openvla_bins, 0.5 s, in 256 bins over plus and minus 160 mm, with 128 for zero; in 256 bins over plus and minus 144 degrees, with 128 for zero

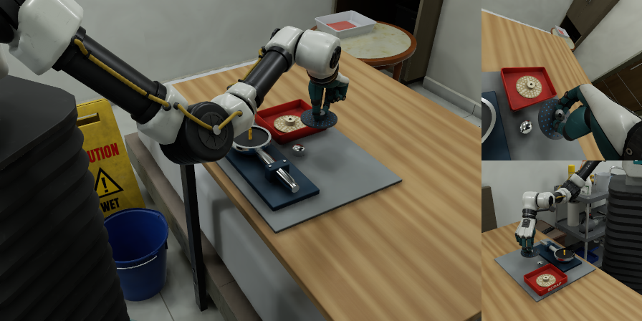R 185 -114 1117, 2 80 60, 41 -55 73, 18, tips 15 29 124, 24 62 125, 6 62 125, -10 40 61, -20 39 55. Base. Camera 696, -2 -80 -60

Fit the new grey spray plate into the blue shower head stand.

24 134 119 128 128 128 8 128 129 128 128 128 128 128 128 128 128 128 126 127 128 126 128 128 128
